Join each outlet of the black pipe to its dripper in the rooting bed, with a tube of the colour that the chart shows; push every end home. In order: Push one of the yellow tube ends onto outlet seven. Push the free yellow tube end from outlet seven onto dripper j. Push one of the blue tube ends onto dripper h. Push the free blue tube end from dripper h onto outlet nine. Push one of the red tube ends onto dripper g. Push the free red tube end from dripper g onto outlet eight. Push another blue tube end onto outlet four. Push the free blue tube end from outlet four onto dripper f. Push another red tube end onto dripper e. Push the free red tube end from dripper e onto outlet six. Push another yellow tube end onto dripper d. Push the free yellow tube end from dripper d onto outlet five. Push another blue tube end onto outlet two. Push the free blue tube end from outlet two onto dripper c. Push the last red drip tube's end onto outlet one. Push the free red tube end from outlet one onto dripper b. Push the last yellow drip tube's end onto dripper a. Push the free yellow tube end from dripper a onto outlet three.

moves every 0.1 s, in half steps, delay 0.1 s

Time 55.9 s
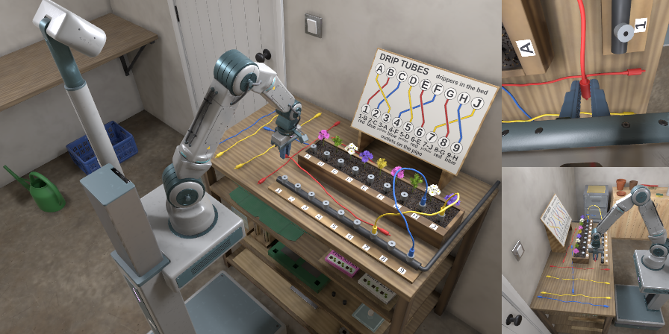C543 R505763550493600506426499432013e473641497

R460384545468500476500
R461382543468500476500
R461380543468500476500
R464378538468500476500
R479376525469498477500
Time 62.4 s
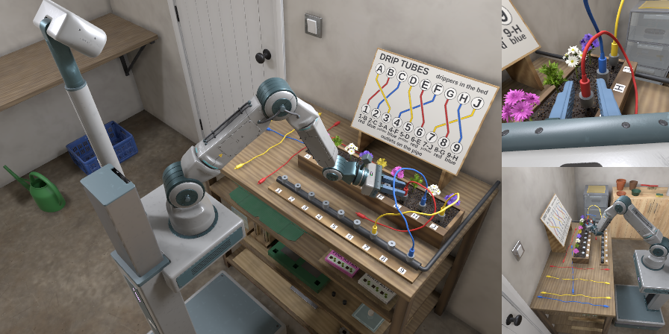C543 R599757489593526473472500404030e501666497

R455428497540508527500
R459432492549508534500
R448448496553506539500
R433470500552504541500
R432498505541500538500
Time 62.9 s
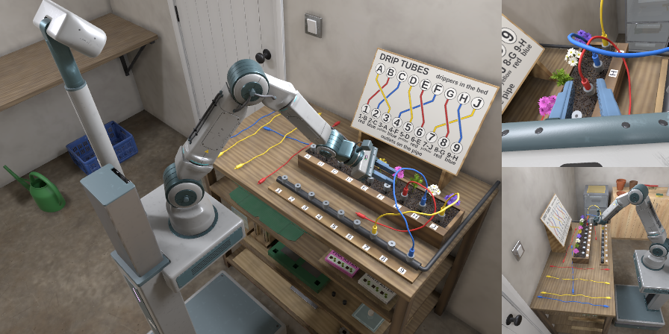C543 R585741489580559485462528412030e477642486

R445518507531498533500
R454532508523498529500
R453536510521498533500e489510586
R447544511519496541500e502524591
R444556506518498550500
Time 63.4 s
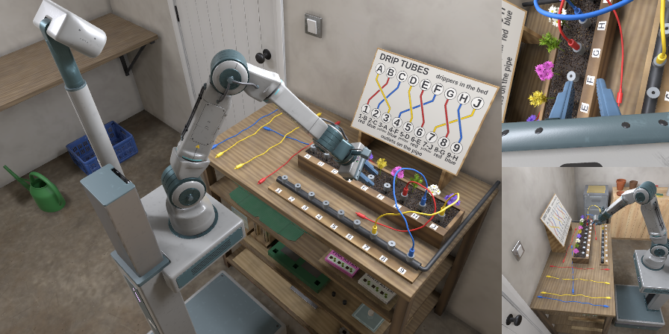C543 R573745490562579502455537419030e472640494

R454568498512500558500
R468576493508502563500
R491578486504504565500
R511574481504508562500
R521564478502508551500
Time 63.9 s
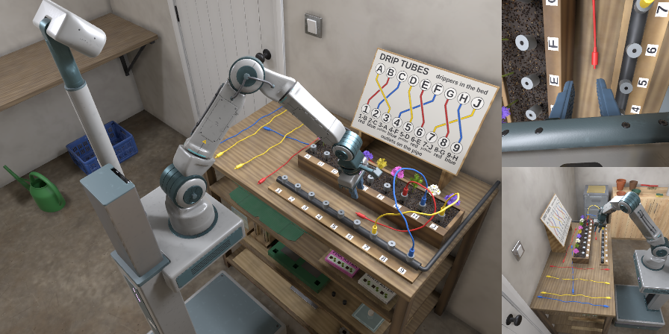C543 R564764490512599511439516423030e491661509

R521558481502506541500
R517544487502504524500
R513530492502502511500
R505514496
hold
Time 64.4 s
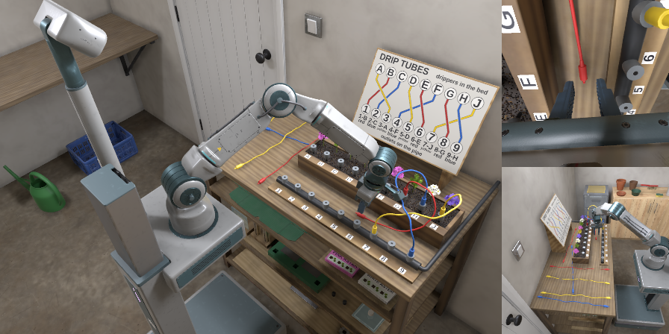C543 R569775486487598512433500425030e504675507

hold
hold
hold
hold
R500514503
R498530506
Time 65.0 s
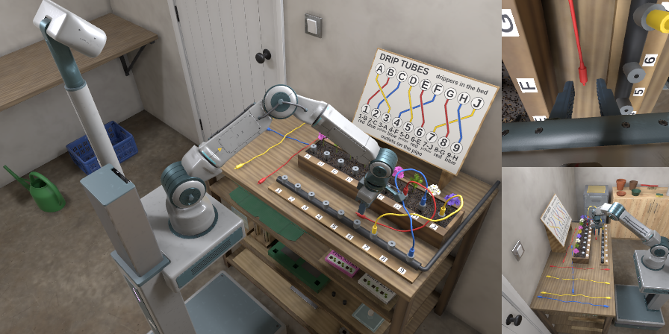C543 R569776486487598512433500425030e505676507

R498542509
R498544506
R499538502
R499528502
R502514501
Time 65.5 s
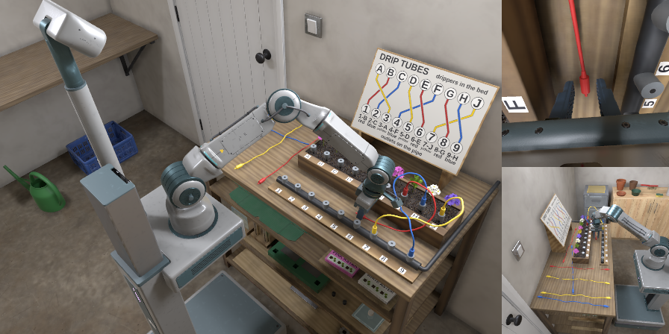C543 R568785487487598512433500425030e507681507

R500506500
hold
R500500500502500501470
hold
R500500500500500500500
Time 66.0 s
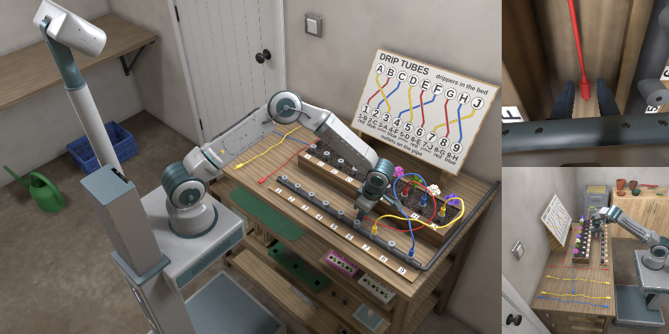C543 R568787488487598512433500425015e507682507

hold
hold
hold
R502486494
R503468490498498499500
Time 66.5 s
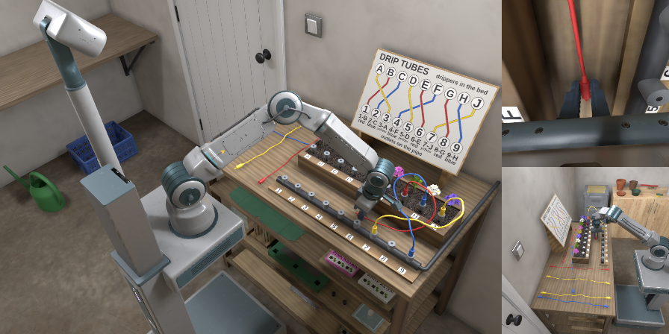C543 R568787488487598512433500425013e507682507

R505436484493488492500
R505412484487476483500
R505394486482464474500
R502392491478456466500e421406519
R502390494479452462500
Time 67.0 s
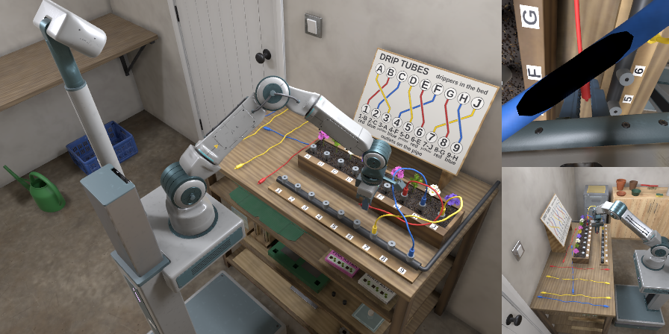C543 R570765484503600499452501412013e495665510

R503390492481450459500
R503390492486450458500
R502392494490450456500
R502392491494450454500e406418438
R503394492499450454500
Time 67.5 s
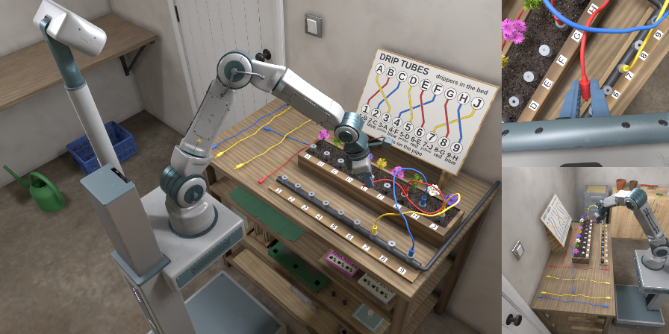C543 R570740482538593497491500400013e476646506

R504394491503450455500
R506390485508450456500
R506394475511452458500
R511404468514452461500
R521428451517452460500
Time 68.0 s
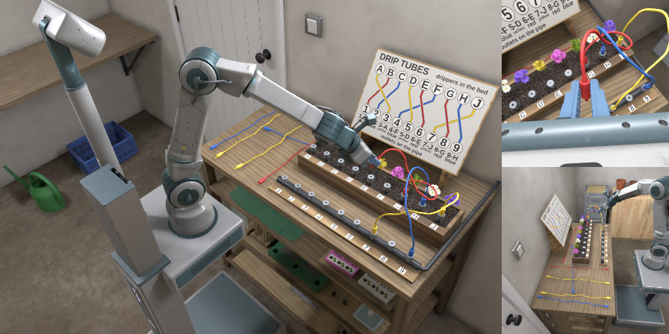C543 R571713478566572523533501405013e457632482

R529448430521450461500
R535482412526450462500
R536512405529450461500
R533548412532450464500
R526574425534450468500
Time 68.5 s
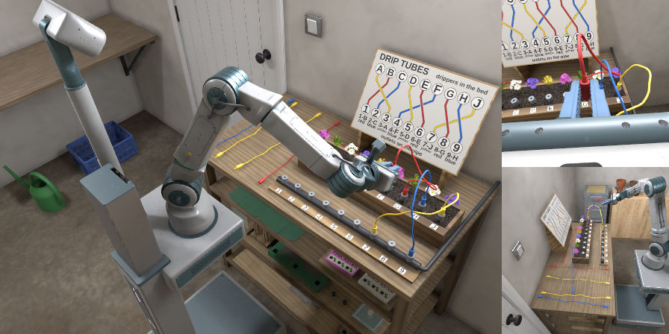C543 R580707457565536567572500431013e479643462

R518600446529458477500
R509618464522472487500
R502630487512484494500
R500632497
R499630502
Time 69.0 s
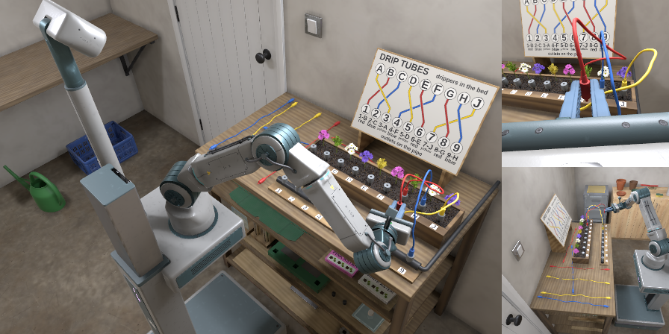C543 R582736448551517584586500448013e501671444

R499624502
R500608500500500500500
R500588500
R500560500
R499538502
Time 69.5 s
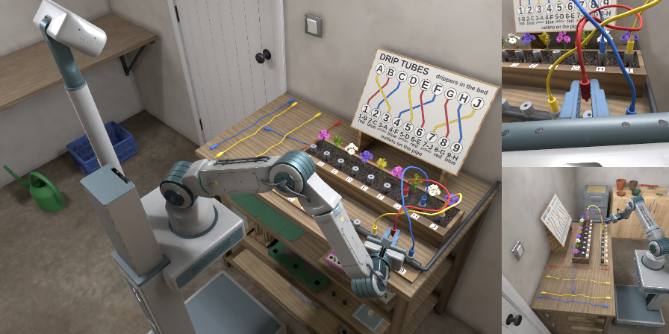C543 R582760448551517585586500448013e508685440

R499518502
hold
hold
hold
R503510502504500498500
R505520504505500496500
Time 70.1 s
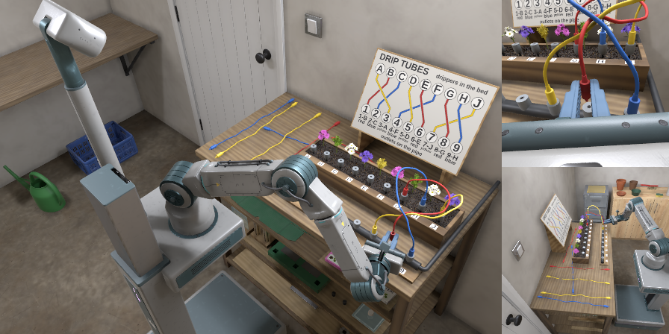C543 R582763449551516584586500448013e509689439

R506526502
R504524501
R502524501
R502526501
R502528501498500503500
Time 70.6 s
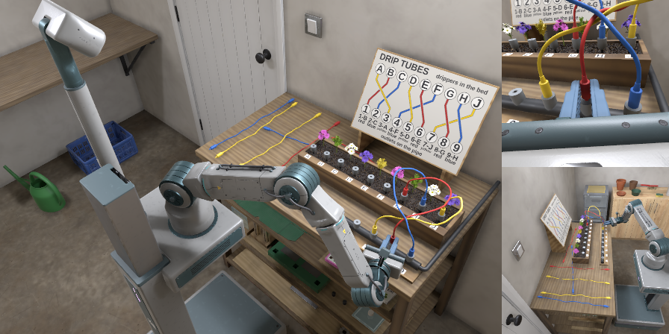C543 R583769449551513585586499448013e511695438

R500530503
R500522503
hold
hold
R502508501
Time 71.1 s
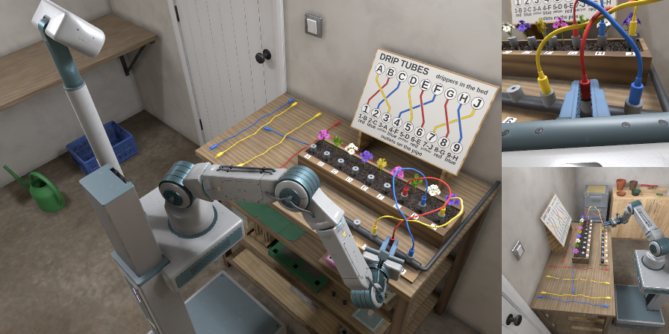C543 R583770449551512585586499448013e511696437

R502498501
R500496500
hold
hold
R500496500500500500517
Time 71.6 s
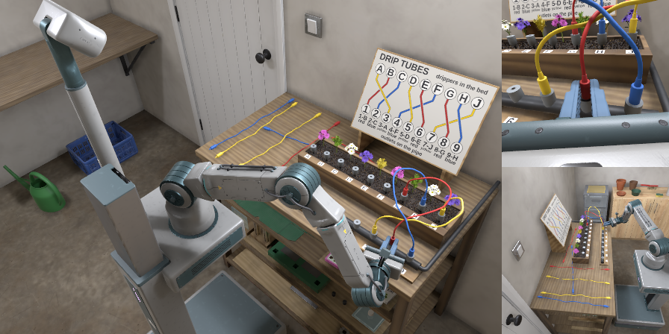C543 R583770449551516585586500448013e511695438

hold
hold
hold
R496496495
R487488483
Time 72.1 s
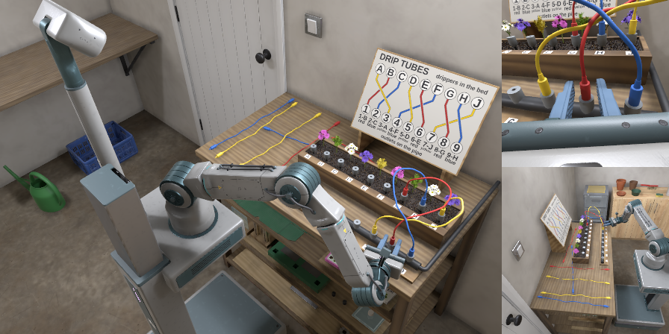C543 R583769449551516585586500448030e511694439

R473472465498502506500
R458452446493502517500
R437434451486500532500e462408507
R414426471481500546500
R403438510478498553500
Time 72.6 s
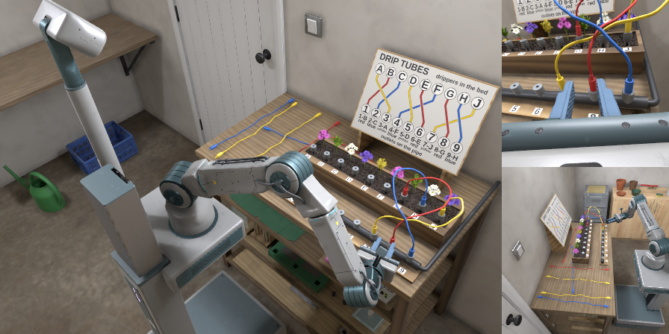C543 R573759439548529583584510447030e506683438

R400458555477496558500
R406482587477492558500
R413498605478488556500
R418506611481486553500
R421510613482484551500
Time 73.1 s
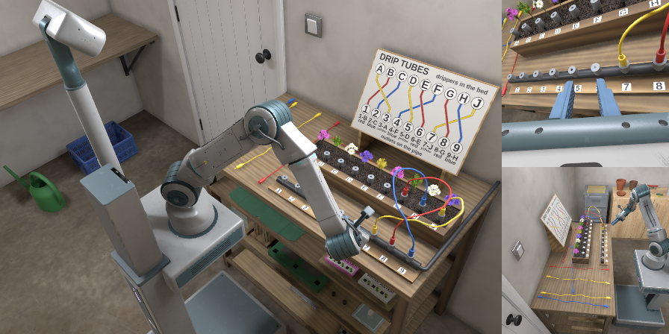C543 R549751456522561576575539446030e495657458

R421510613483484547500
R420510615482482544500
R420508615483480540500
R421508613483480537500
R422508612485482534500e471488576
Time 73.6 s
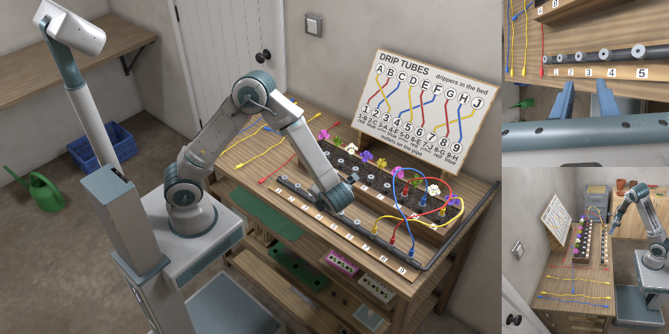C543 R529754484486574566564557449030e488648479

R422508612483482530500
R421510611483482527500
R422508609483482523500
R423508607483484517500
R424508610482486514500
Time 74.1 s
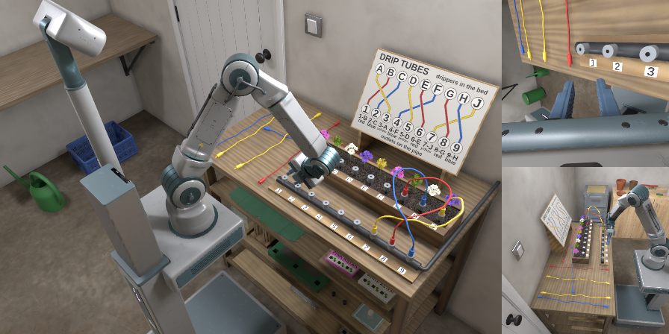C543 R509756512459576550557564449030e479645497

R424508610479488512500
R425508609478488509500
R425508609478488506500
R426508607478490503500
R426508607476492499500
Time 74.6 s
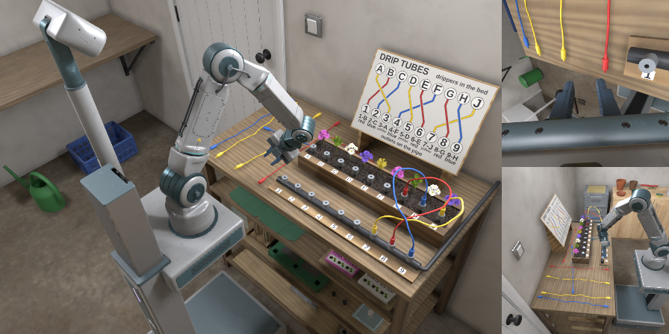C543 R489758540448580530558559444030e467643510

R426508607475494497500
R426508607472496494500
R427508605470498493500
R427508605470498493500e437524568
R427508605470500490500
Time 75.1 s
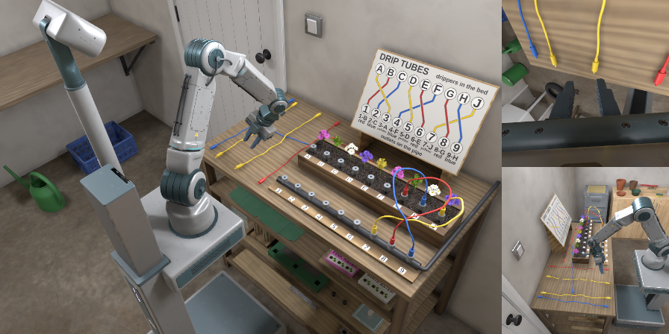C543 R470760567451587507563541434030e453645525

R424512603468500489500
R421516601468500489500
R417526588467502488500
R412540572468504486500
R414548549471504489500
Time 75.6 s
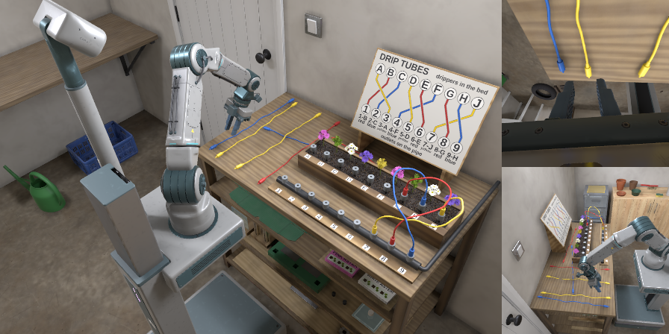C543 R450765591459589482565514426030e438656543

R424548529479502492500
R443540513486502495500
R461528506
R480516503
R494506501
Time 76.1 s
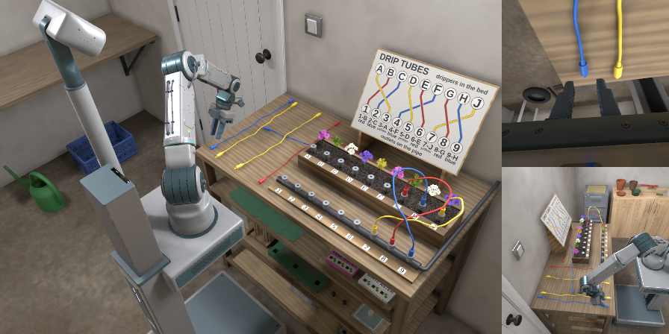C543 R435775597464588469564500423030e427667553

hold
hold
hold
R495514496
R492528491500498500500
R488542489
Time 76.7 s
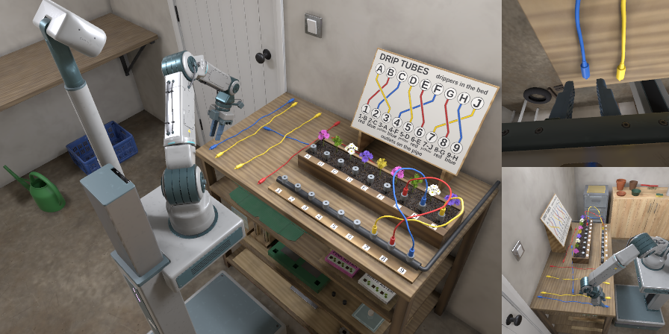C543 R434777597464588470564500423030e426668554

R492544491
R495540494
R498528496500500500500
R500514497
hold
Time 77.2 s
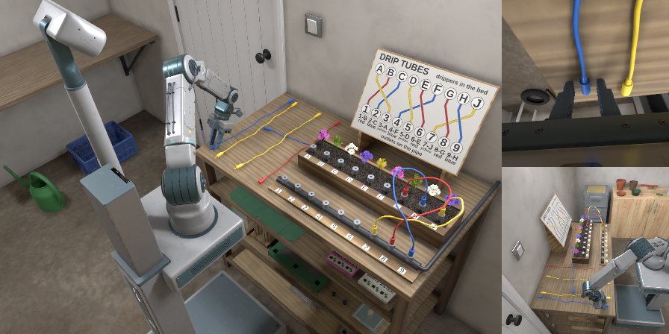C543 R432786595464588469565500424030e426673557

hold
R500500500500500500470
hold
hold
hold
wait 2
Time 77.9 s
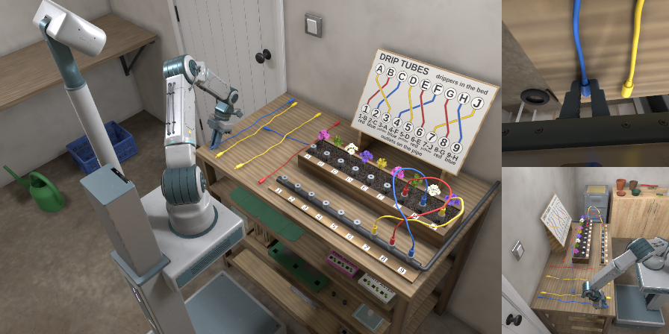C543 R432786595464588469565500424013e426673557

R503484500
R508468496503498500500
R537454480512492497500
R571454461522488494500
R602462446532484491500
R614472440537480490500
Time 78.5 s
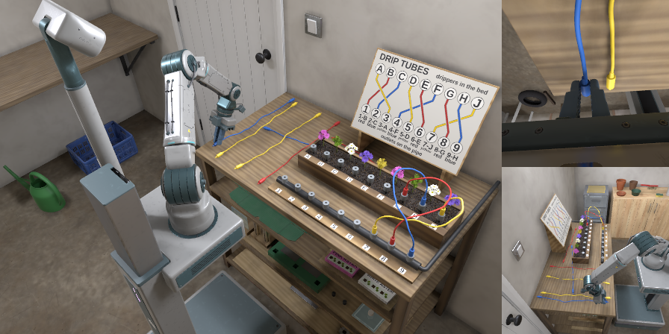C543 R439779591467591475568505427013e428664551

R618478438541480488500
R619480436541480488500
R620480435540482490500
R619480436539482491500
R619480436539484491500
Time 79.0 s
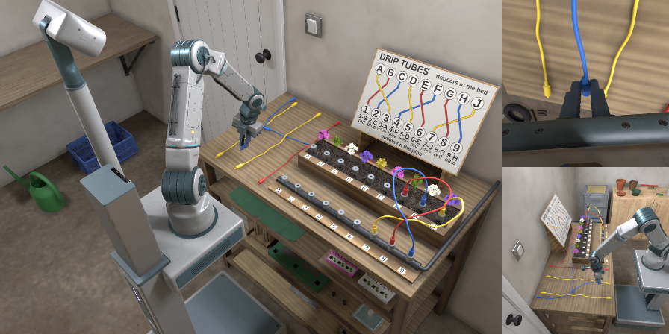C543 R472772574478597507581522446012e447646530

R618480435538484489500
R616480434537482487500
R614480430537482487500
R610480425538482486500
R603480414538482486500
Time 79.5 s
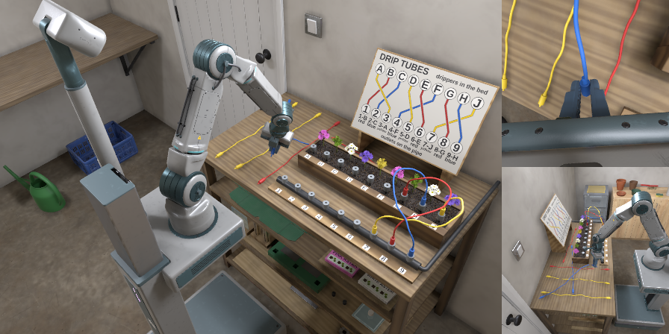C543 R499768559484593533590528465012e463643514

R592480406537482483500
R585482399537480483500
R574482393539478481500
R567482385539478481500
R553484380541478481500
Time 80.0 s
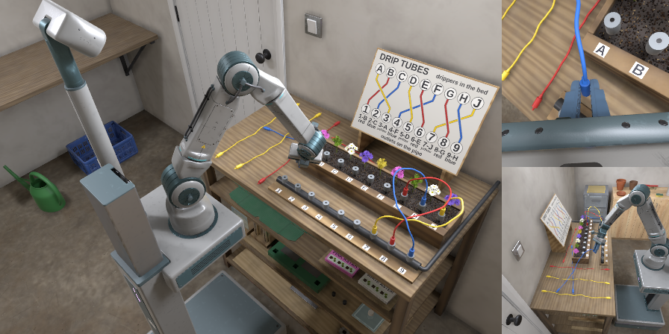C543 R522763535489580559597522489012e479644494

R546484377543476482500
R543484378543474485500
R541488381541474485500
R532500399536476489500
R525512422526482492500
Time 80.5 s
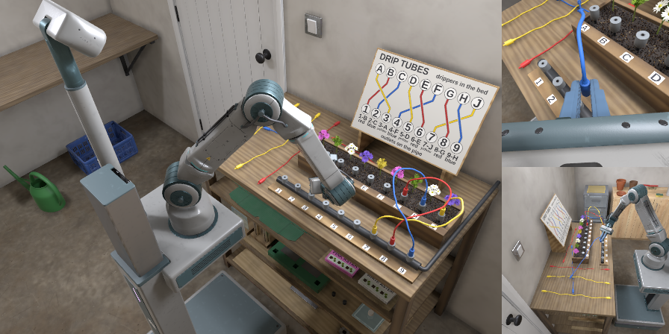C543 R535759505484556582599506515012e495655471

R515520456515490496500
R506522482
R498516499
hold
hold
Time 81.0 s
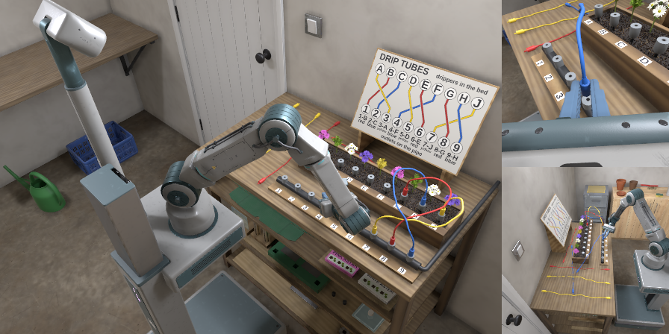C543 R538763494479545587597500523012e502665462

hold
R502510504502500501500
R502520507
R501528506
R500528503
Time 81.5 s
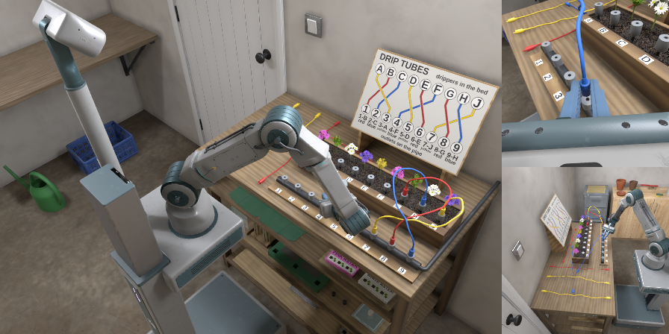C543 R538765494479545587597500524012e504667462

R499526502
R500524500
R500526500498500499500
R502528501496500499500
hold
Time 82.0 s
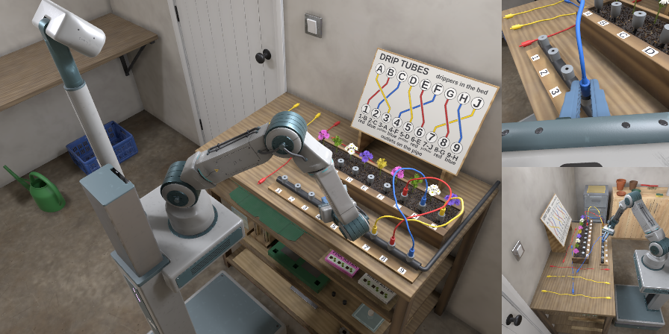C543 R538770495479544587597500524012e506671461

hold
R500508500
R500498500
R500496500
hold
